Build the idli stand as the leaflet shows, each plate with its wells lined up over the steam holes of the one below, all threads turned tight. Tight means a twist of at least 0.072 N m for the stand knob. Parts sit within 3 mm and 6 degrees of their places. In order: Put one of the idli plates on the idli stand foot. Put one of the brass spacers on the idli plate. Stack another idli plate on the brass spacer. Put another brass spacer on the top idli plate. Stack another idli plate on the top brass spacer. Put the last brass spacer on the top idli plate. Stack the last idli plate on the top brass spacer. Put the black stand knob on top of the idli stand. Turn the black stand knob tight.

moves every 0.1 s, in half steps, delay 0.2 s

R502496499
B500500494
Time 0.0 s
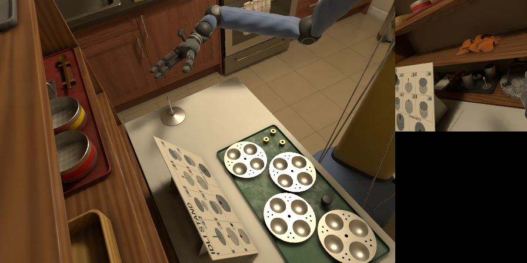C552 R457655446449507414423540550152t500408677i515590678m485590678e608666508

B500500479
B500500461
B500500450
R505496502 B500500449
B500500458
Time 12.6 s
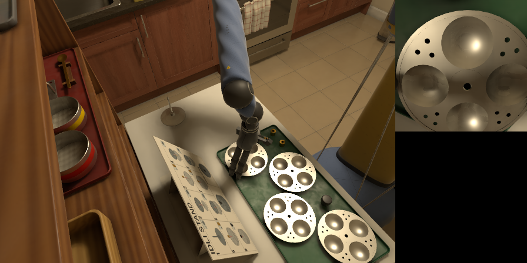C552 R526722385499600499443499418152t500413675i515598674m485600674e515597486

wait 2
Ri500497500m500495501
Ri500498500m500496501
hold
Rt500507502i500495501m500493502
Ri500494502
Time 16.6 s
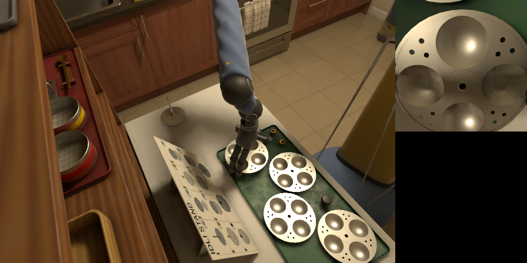C552 R525716384500600500442500418152t500408673i515593674m485594674e513595486

hold
hold
hold
R491486514500504500500
R476476531500508500500
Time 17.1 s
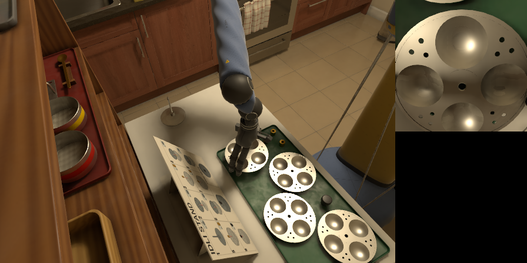C552 R525715384500600500442501418152t500408672i515593674m485593674e513594486

R461466548500512500500e500462549
R451460556500516500500
R439452563500520500500
R435450564500520500500
R430448564501520502500
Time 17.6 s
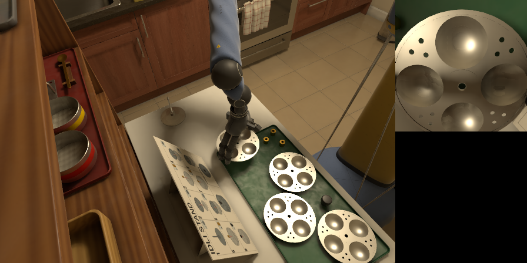C552 R516708395501600500434501424152t500408672i515593674m485593674e514588495

R430450562503520501500
R428450558503520501500
R426450557500518500500e509458544
R424452558500520500500
R420456559501520502500
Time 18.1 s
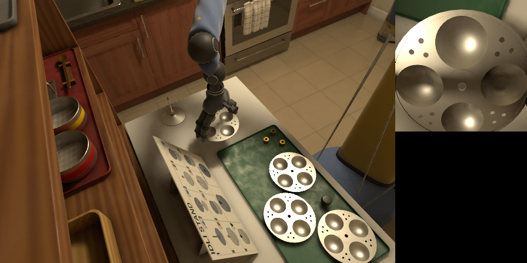C552 R497696411500600501422501438152t500408672i515592675m485593674e516577510

R420462559501520502500
R419464557501520502500
R417472558501520502500
R416478559501520502500
R414488561501520502500e500486506
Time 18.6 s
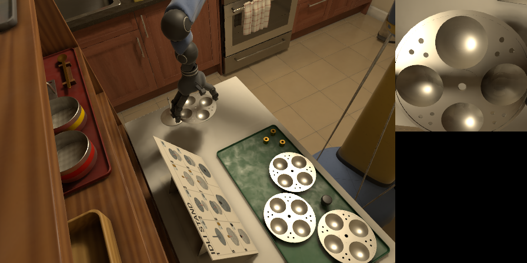C552 R476686427500600501412501453152t500408672i515592675m485593674e519569520

R419494562501518502500
R422502558501518504500
R432508552501516504500
R447512540501514504500
R462508530501510502500
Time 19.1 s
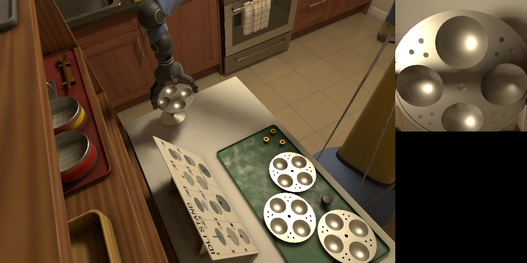C552 R454686443500600501405500469152t500408672i515592674m485593674e520566522

R482504515
hold
hold
hold
R500500506
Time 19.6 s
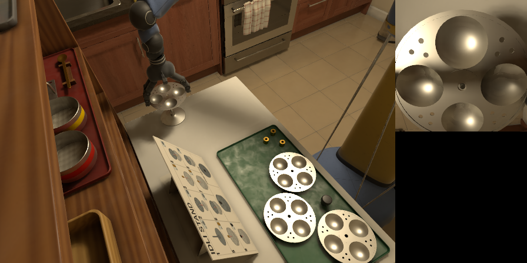C552 R447688448500600501403500474152t500408672i515592675m485593674e519567521

R496506512
R497508514
R497508510499502503500
R500506506
R503504503
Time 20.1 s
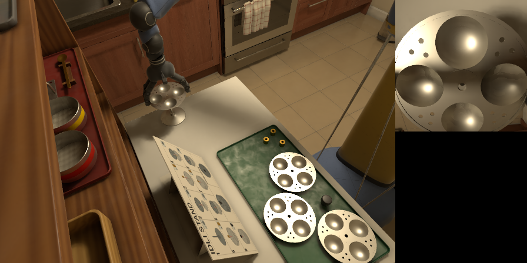C552 R446690450500600501403500474152t500408672i515592675m485593674e520568521

R504504500
R504504499
R504504499
R502502499
R502500499
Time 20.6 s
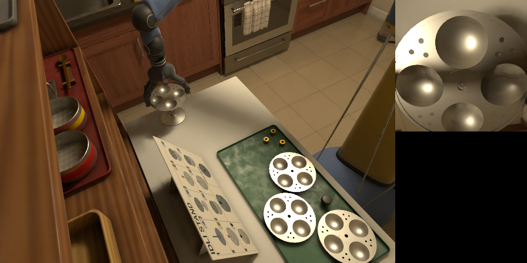C552 R445693451499600501403499475152t500408672i515592675m485593674e520568522

hold
hold
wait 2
R504500499
R504508499
R503522501
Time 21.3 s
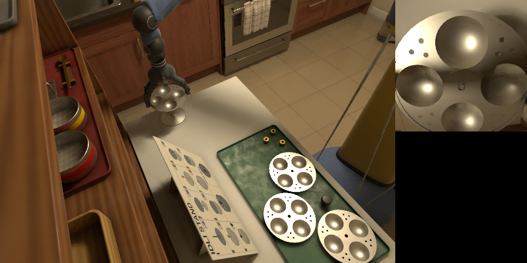C552 R445694451499600501403499475152t500408672i515592675m485593674e520569521

R503534501
R503542501
R504544499
R504542499
R503542501e493520477
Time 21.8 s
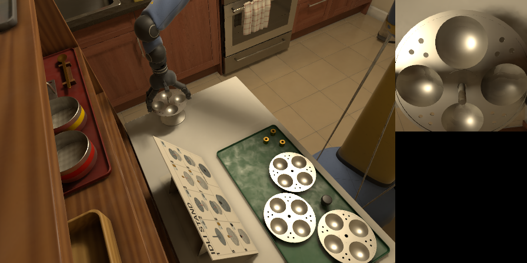C552 R445703451499600501403499475152t500408672i515592675m485593674e519572519

R503542501
R502540499
R504530500
R503518501
R503508501
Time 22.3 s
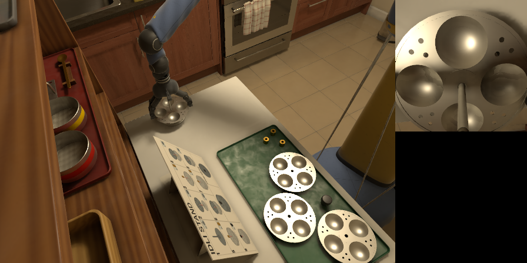C552 R445715451499600501403499475152t500408672i515592675m485593674e519577515

R504502499
R504498499
hold
hold
hold
Rt500495499i500500501m500500501
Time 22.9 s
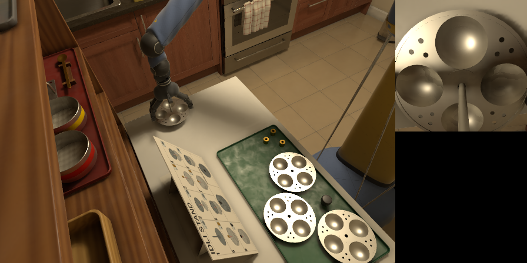C552 R445718451499600501403499475152t500408672i515592675m485593674e519579514

Rt500490496i500500501m500500501
Rt500489494i500499500m500499500
Rt500489494i500499500m500499500
Rt500492496
Rt500494498
Rt500494497
Rt500492496
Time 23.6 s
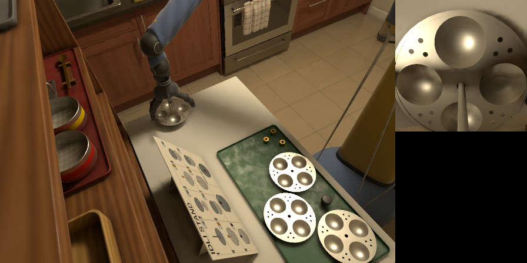C552 R445717451499600501403499475152t500394666i515593675m485593674e519579514

Rt500494496
hold
hold
R497494499
R492490497
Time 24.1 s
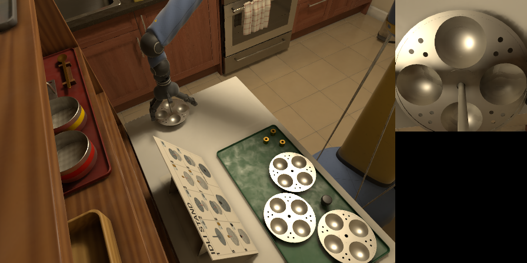C552 R445717451499600501403499475152t500385661i515593675m485593674e519579514

R492478497t500500501
R495468498t500503503
R500458500500500500500t500504504
R504458499t500505504
R503470501
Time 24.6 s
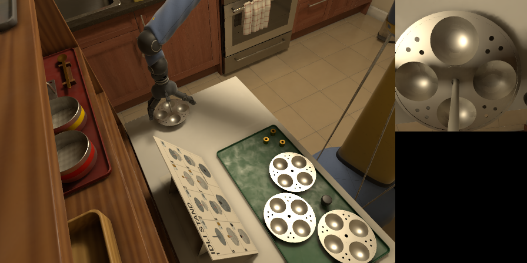C552 R443714450499600501403499475152t500385662i515592675m485593674e518578514

hold
R502496499t500501501
hold
R504492499t500518509i500488503m500487503
R504472500t500530511i500480504m500480504
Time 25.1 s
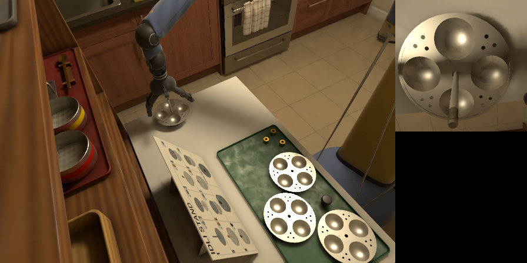C552 R443709450499600501403499475152t500389666i515592675m485593674e519576516

R503448501500498500500i500481503m500481503
R503424501500488500500t500518503i500486501m500485501
R507412497500476500500t500508501i500488500m500487500
R524414489501468497500t500505500i500489500m500488500e501466514
R548432479501464497500t500504500i500488500m500487500e501470514
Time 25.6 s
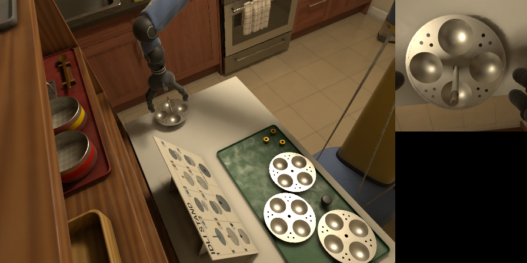C552 R443700451498600501404499471131t500419677i515572678m485572678e519572519

R573466467501464497500t500506499i500488500m500487500
R595498459501464497500t500509499i500488500m500487500
R607518454501466497500t500512500i500488500m500487500
R607522454499466498500t500513500i500488500m500488500
R605520455499466498500t500512500i500488500m500488500
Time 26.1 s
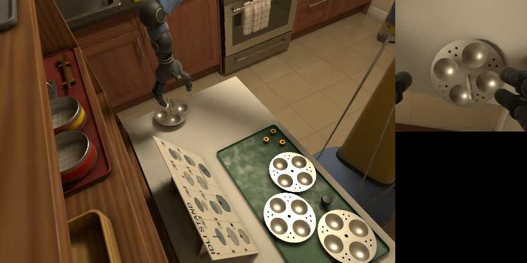C552 R457687444499600501418499443103t500428676i515555678m485553678e521565525

R607520456499466498500t500511500i500488500m500495500
R607520454499466498500t500511500i500495500m500495500e496508491
R605522455499466498500t500511500i500495500m500496500
R605522455499466498500t500512500
R605522455499468498500t500512500
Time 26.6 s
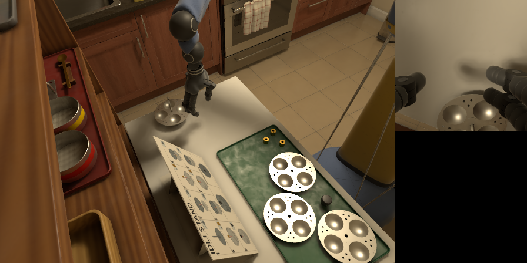C552 R484693432499600501439500421071t500446677i515539678m485540678e522568526

R607520454499466498500t500502500i500497500m500497500
R605520455499466498500t500509498i500491498m500491498
R605520455501466497500t500502500i500499500m500499500
R605522455501466497500t500510499i500495499m500495499e488534459
R605522455500466500500t500500501i500505501m500505501e488532458
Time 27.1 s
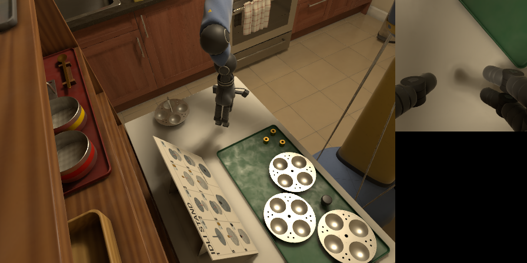C552 R511699420499600500466500406054t500458676i515535678m485534678e520574520

R603520456500468500500e489534455
R598518460500470500500e491538454
R587516464499472498500e494534457
R570514471499476498500
R553508477500484500500
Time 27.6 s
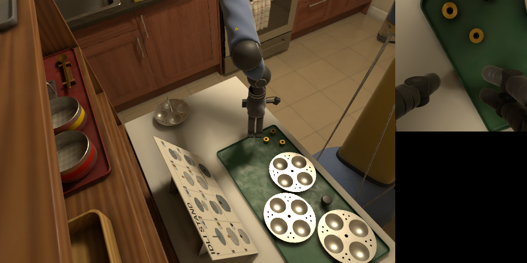C552 R537705408499600500495500400051t500462676i515536678m485536678e517583508

R532504488500492500500
hold
hold
R502496499
R502498499t500504500i500496500m500496500
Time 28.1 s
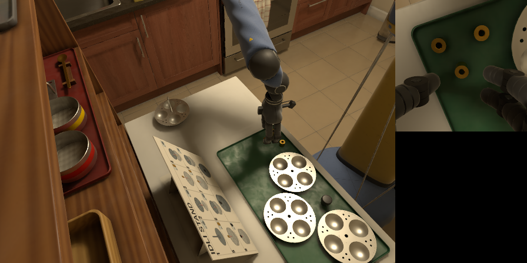C552 R548708403500600500508500400052t500462677i515536678m485536678e516588501

R502508499t500505500i500495500m500495500
R502520499t500505500i500495500
R503528501t500505500i500495500m500495500
R503530501t500505500i500495500m500495500
R503528501t500505500i500495500
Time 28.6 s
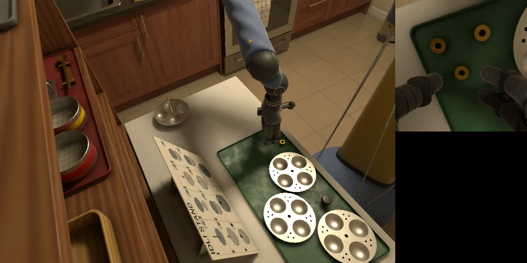C552 R548710403500600500508500400044t500466677i515532678m485532678e516589501

R503524501t500505500i500495500m500496500
R503520501t500505500i500495500m500496500
R503516501t500505500i500495500m500496500
R502512499t500505500i500495500m500496500
R502510499t500505500i500495500m500496500
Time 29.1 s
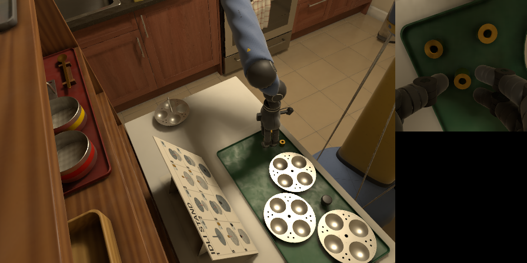C552 R548718404500600500508500400030t500474676i515525678m485526678e517593500

Rt500505500i500495500m500496500
Rt500505500i500495500m500496500
Rt500505500i500495500m500496500
Rt500505500i500495500m500496500
Rt500499500i500499500m500496500
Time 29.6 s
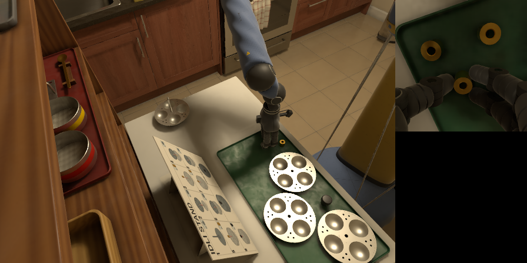C552 R548721404500600500508500400016t500481677i515518678m485521678e518594500

Rm500496500
Ri500500499m500496500
Rm500495500
Rt500501499i500498499m500501500
Rt500507498i500494499m500497499
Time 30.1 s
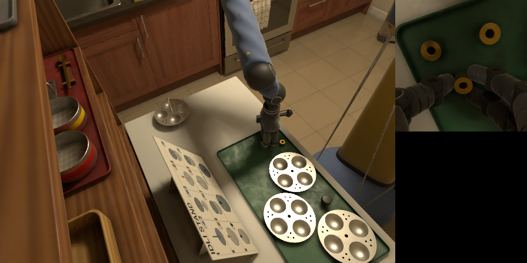C552 R548720404500600500508500400013t500481677i515517679m485516678e518594500

Rt500510497i500492498m500496498
Rt500507497i500495498m500496498
R503490501t500507497i500493497m500495498
R502482499t500508497i500492497m500495498
R504474499t500509497i500491497m500494498
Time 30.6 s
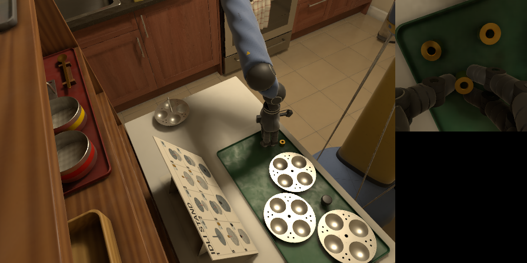C552 R548720404500600500508500400009t500483676i515516678m485514678e518594500

R504470499
R502466499i500490497
R502464499t500509496i500490496
R502476499t500510496i500489496m500494498
Rt500512495i500488495m500493497
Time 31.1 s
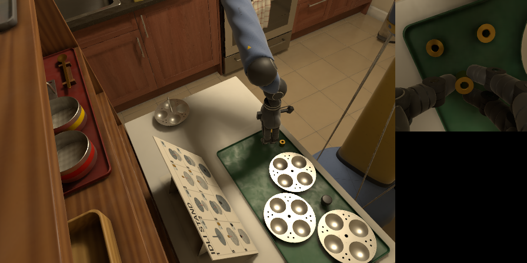C552 R548714404500600500508500400008t500483676i515516678m485513677e517592501

R504496499t500513495i500487495m500492497
Re496492501
hold
hold
hold
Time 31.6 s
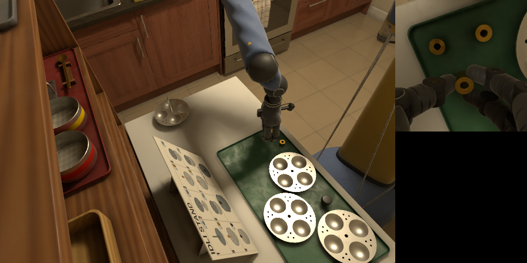C552 R548712404500600500508500400008t500484676i515516678m485512677e517590501

hold
R503498501
hold
R503498501
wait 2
R484490508
R462484519
R442478527
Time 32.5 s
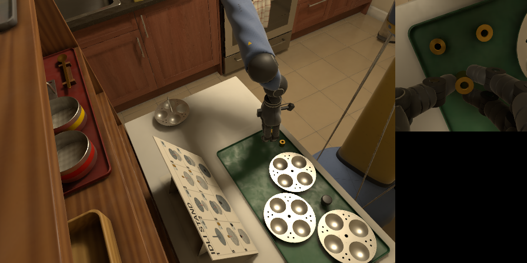C552 R548712404500600500508500400008t500484676i515516678m485512677e516590501

R429474534499500498500
R416470537
R411468541
R407466543
R409466542e509454546
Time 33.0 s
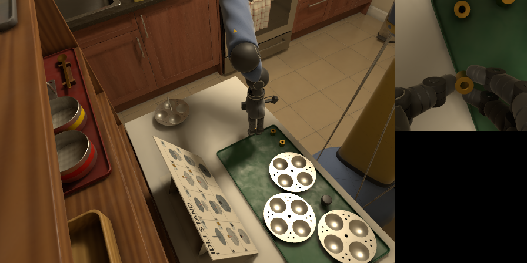C552 R532707411501600500508500400008t500484676i515516678m485512677e518582511

R409468542498500501500
R408468540
R410468544500500500500
R409466542t500512495i500486494
R409466542500500500500
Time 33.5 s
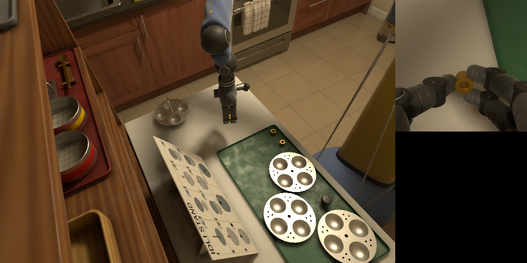C552 R508699423501600499508499400008t500484676i515516678m485512677e521571522

R409466542
R409466542
R409466542500500500500e500482504
R411468541e498484501
R411468541e497488497
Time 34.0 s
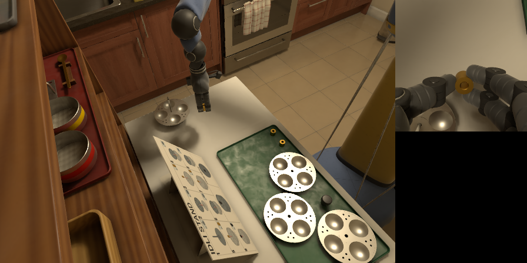C552 R483691434502600498508498400008t500484676i515515678m485512677e523566527

R410468544e492490490
R411466541500500500500
R416468539
R427472533
R442478527
